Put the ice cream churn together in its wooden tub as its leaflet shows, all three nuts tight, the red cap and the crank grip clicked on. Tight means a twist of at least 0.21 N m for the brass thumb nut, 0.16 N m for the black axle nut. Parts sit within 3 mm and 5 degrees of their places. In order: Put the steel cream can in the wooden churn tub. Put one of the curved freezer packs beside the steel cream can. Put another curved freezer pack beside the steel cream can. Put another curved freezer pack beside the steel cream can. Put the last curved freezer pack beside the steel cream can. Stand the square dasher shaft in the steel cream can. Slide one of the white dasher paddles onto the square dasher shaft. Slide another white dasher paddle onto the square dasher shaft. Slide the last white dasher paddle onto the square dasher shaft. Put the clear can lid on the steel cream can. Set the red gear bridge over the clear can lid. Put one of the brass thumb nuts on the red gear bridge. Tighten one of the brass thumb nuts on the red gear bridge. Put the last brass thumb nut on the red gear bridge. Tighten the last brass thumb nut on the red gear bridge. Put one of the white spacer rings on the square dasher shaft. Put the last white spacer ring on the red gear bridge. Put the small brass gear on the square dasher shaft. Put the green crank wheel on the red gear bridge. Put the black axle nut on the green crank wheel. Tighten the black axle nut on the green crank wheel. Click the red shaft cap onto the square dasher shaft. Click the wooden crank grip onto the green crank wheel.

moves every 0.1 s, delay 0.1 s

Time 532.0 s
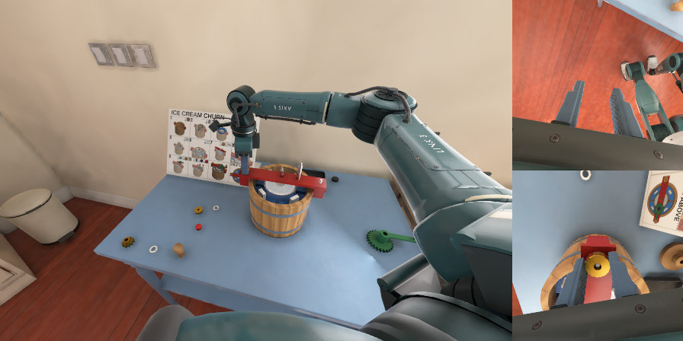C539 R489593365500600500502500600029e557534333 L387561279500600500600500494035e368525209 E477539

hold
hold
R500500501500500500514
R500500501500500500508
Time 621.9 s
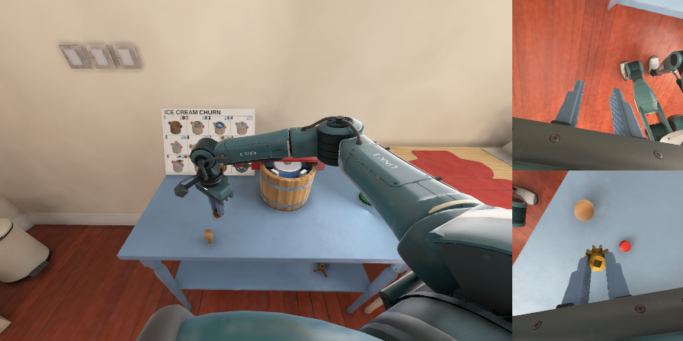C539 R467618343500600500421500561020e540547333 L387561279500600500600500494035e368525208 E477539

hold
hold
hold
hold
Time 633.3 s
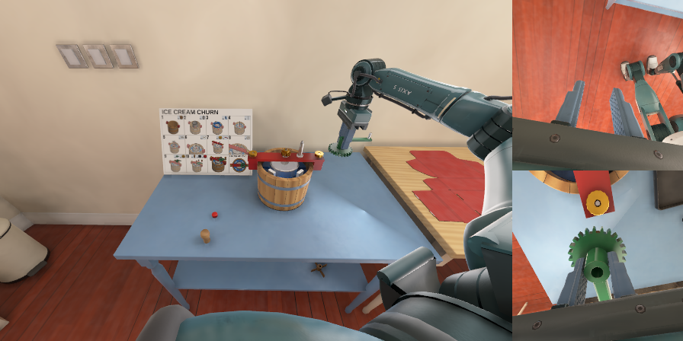C539 R567578383501600501501499600027e599534315 L387561279500600500600500494035e368525209 E477539

R447477507500500499500
R452485507
R461492506
R473497504
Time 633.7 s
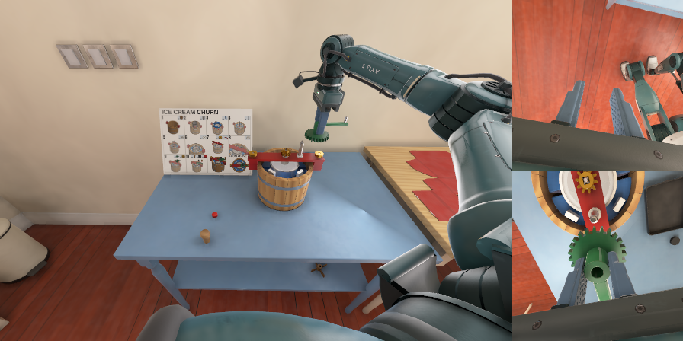C539 R546568386502600501501499600027e586529323 L387561279500600500600500494035e368525208 E477539

R483500502
R492500501
hold
hold
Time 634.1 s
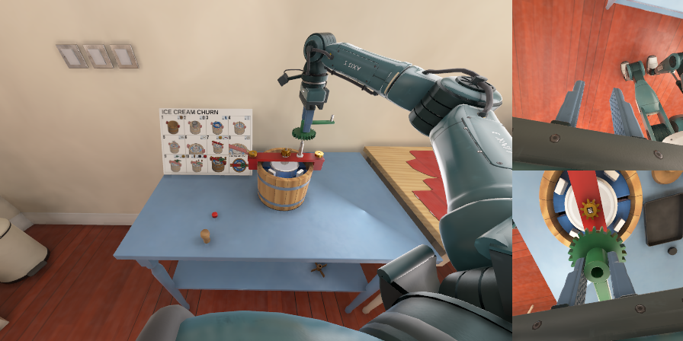C539 R537568387501600501501499600027e580528326 L387561279500600500600500494035e368525208 E477539

hold
R501501500
R502502500499500501500
R503505500
R503506500499500502500
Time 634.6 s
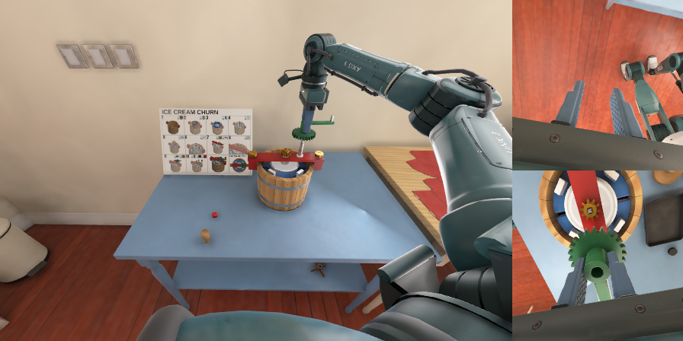C539 R538568387501600500501500600027e580528326 L387561279500600500600500494035e368525208 E477539

R502507499
R501507499
R500508500
R500510500
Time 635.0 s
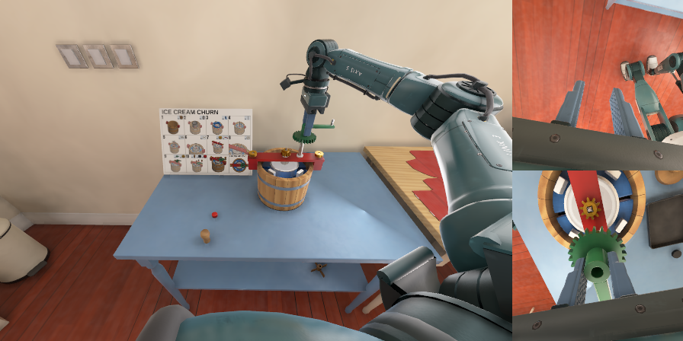C539 R539571387499600499501501600027e581530326 L387561279500600500600500494035e368525208 E477539

R500513500
R501516500
R501521500
R501530500
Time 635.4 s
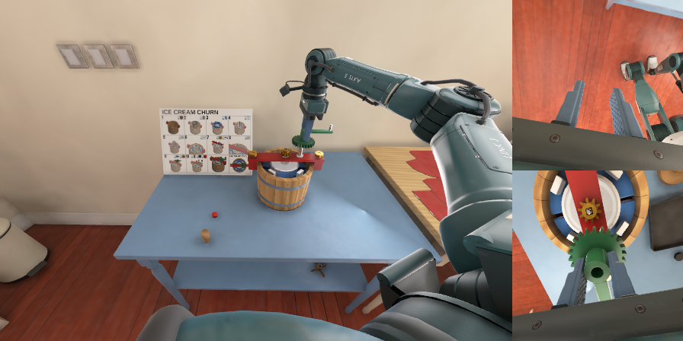C539 R538575387498600500501500600027e582532326 L387561279500600500600500494035e368525209 E477539

R503533501
R503516500
R503512501
R503510501
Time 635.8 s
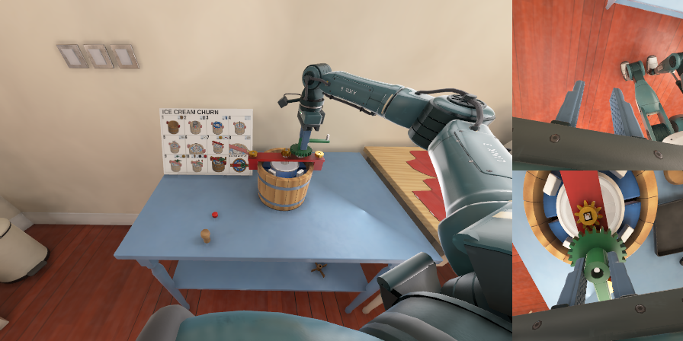C539 R538584387499600500501500600027e583535326 L387561279500600500600500494035e368525209 E477539

R504507501
hold
hold
R501500500500500500500
hold
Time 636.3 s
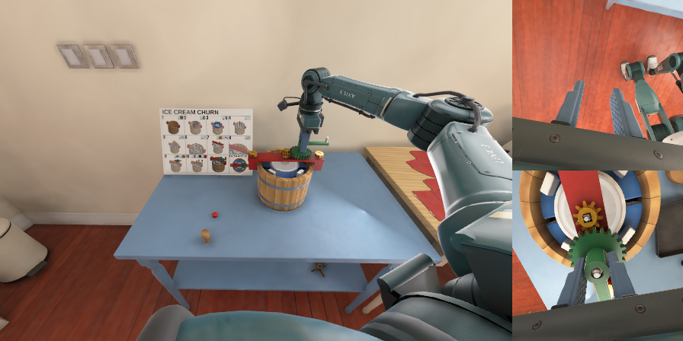C539 R538586387499600499501501600027e583536326 L387561279500600500600500494035e368525209 E477539

hold
hold
R500499500
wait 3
R500500500500500500515
R500500500500500500513
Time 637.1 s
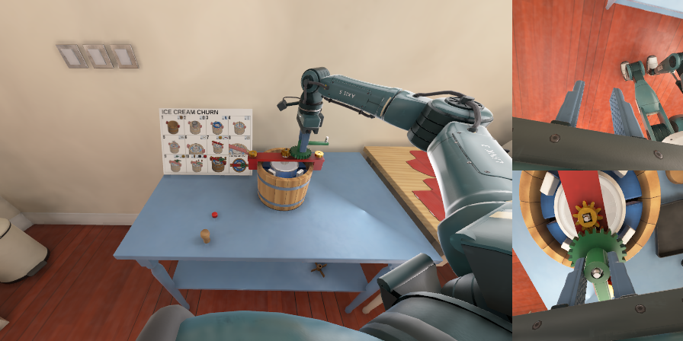C539 R538586387499600499501501600027e583536326 L387561279500600500600500494035e368525208 E477539

hold
hold
R500499500
R502495500
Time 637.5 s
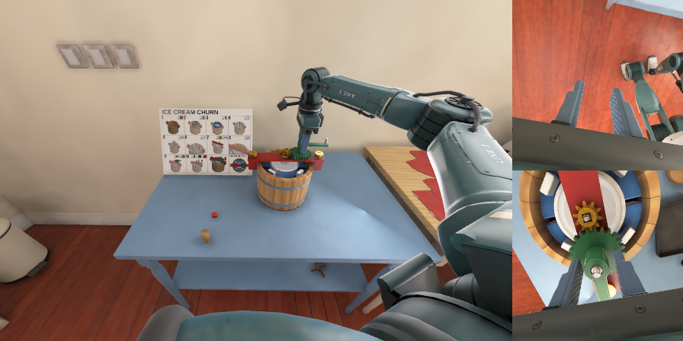C539 R538586387499600500501500600040e583536326 L387561279500600500600500494035e368525208 E477539

R505488500500498500500
R510477501500492500500
R516469501500485500500
R523469500500476500500
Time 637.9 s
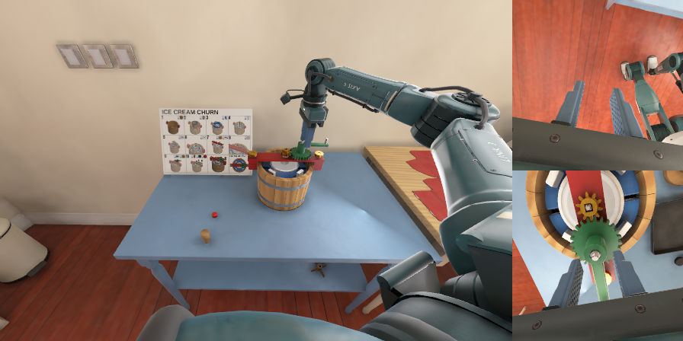C539 R541579387499600499493501600040e583534325 L387561279500600500600500494035e368525208 E477539

R529475500500469500500
R531484501501468500500
R527491501501471500504
R519495501500479500500
